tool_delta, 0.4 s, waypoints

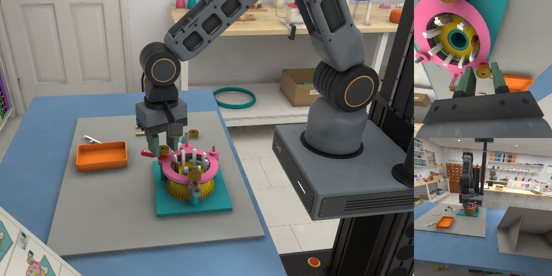R -84 462 729, 0 100 0, -85 0 -52, 33. Base. Camera 573, 1 52 86, 100 -3 0

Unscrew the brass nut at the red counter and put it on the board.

R499500500500500613500 B500500500
